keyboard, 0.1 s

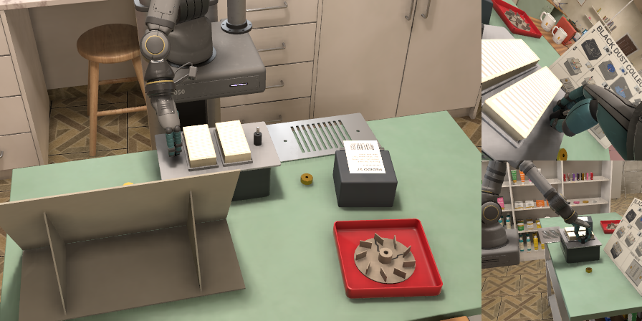R -149 861 1087, 0 100 -3, 20 -3 -98, 11, tips 12 27 104, 20 50 105, 5 51 105. Base. Camera 1748, 0 64 77, 100 0 0

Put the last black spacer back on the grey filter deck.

> r1 x11 thumb 0 -5 3 index 0 3 1 middle 0 3 2
